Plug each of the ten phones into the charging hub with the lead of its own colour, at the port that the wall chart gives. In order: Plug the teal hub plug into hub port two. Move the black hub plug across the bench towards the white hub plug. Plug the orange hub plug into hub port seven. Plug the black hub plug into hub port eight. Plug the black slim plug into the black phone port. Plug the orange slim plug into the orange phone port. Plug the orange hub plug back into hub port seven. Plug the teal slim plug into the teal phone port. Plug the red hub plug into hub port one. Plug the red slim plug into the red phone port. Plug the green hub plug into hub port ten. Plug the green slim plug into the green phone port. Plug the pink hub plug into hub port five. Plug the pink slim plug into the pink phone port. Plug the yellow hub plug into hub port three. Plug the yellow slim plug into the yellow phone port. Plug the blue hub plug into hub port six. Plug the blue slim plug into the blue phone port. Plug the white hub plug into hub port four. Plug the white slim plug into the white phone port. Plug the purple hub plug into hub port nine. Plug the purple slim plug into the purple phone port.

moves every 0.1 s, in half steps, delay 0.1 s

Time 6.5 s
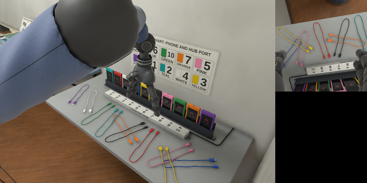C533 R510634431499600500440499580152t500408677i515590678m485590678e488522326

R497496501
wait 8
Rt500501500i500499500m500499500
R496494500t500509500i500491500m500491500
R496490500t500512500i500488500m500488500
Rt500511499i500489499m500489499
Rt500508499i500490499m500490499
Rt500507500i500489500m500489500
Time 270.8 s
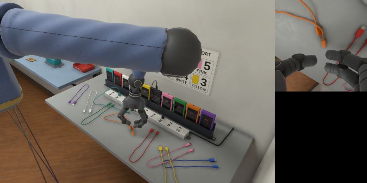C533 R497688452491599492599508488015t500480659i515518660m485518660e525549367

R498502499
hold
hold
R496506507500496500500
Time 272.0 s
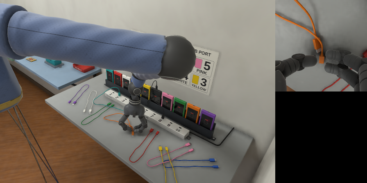C533 R497703457493599491600507501015t500480659i515518660m485518660e526557377

hold
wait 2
R497498501
R497502501502498501500e501496498
R497506501504498500500e500496496
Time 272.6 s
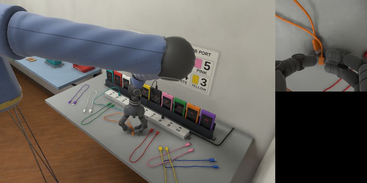C533 R497703457493599491600507501015t500480659i515518660m485518660e526558378

R497506501e500498496
R496506498
R497506501
R497506501e501498507
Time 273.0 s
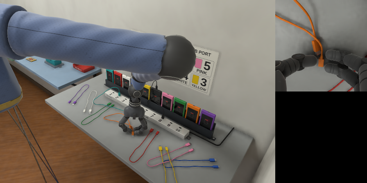C533 R497705457493600493600507502015t500480659i515518660m485518660e526557378

R497504501e500496512
R497504501e501498507
R496506498i500500501e500502504
R496496498e499502497
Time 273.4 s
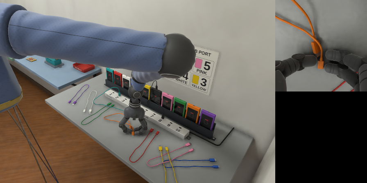C533 R497706457493600493600507501015t500480659i515518659m485518660e526556379

Re499502497
Ri500501502
R497498501i500501501
hold
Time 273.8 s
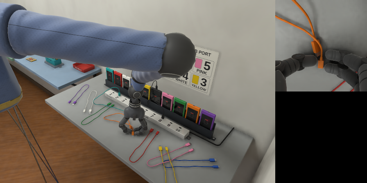C533 R497706457493600493600507501015t500480659i515518660m485518660e526556379

hold
Rt500505500i500496501m500495501
Ri500495500m500495500
Rt500505500m500495500
Rt500499500i500495500m500499500
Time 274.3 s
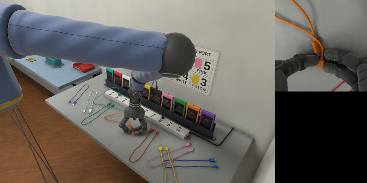C533 R497706457493600493600507501008t500484659i515514660m485515660e526556379

Ri500495500
Ri500495500
Ri500495500
Ri500495500
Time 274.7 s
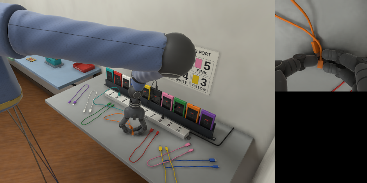C533 R497706457493600493600507501008t500482659i515510660m485514661e526556379

Ri500495500
Ri500494499
Rt500504498i500498499m500498499
Rt500508496i500496497m500495497
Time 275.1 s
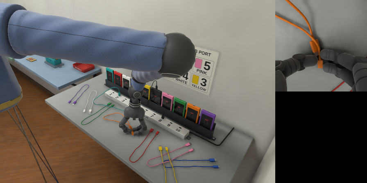C533 R497706457493600493600507501007t500481659i515506661m485514661e526556379

Rt500511495i500494496m500492496
Rt500510495i500493496m500492496
hold
Rt500509495m500492496
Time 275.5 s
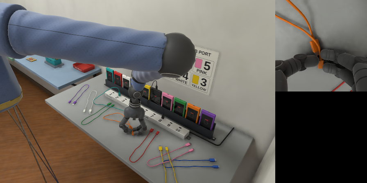C533 R497706457493600493600507502003t500484658i515507660m485514660e526556379

hold
Rt500507497i500492495
hold
hold
